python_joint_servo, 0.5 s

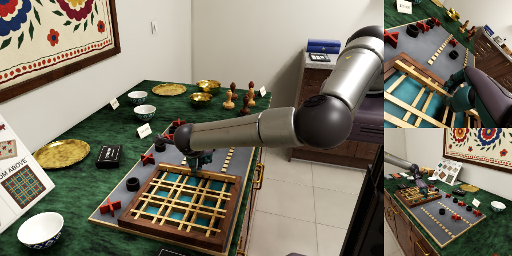R joints -70 103 -67 83 55 59 92, 503 92 66, 0 -8 -100, 3 -100 8, 3, tips 14 38 124, 23 56 125, 6 56 125, -10 44 56, -21 40 54. Torso joints 886. Base. Camera 256 861 643, 28 -84 -46, -95 -32 -1
arm.servo_j([-1.215, 1.791, -1.174, 1.454, 0.954, 1.036, 1.603])
arm.gripper.move(0.003)
arm.move_thumb(0.014, 0.038, 0.124)
arm.move_index(0.023, 0.056, 0.125)
arm.move_middle(0.006, 0.056, 0.125)
arm.move_ring(-0.010, 0.044, 0.056)
arm.move_little(-0.021, 0.040, 0.054)
torso.move(0.886)
base.move(0.000, 0.000, 0.000)

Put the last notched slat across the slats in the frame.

arm.servo_j([-1.206, 1.805, -1.167, 1.434, 0.956, 1.031, 1.619])
arm.gripper.move(0.000)
arm.move_thumb(0.016, 0.053, 0.119)
arm.move_index(0.022, 0.048, 0.122)
arm.move_middle(0.005, 0.049, 0.121)
arm.move_ring(-0.010, 0.044, 0.055)
arm.move_little(-0.021, 0.041, 0.054)
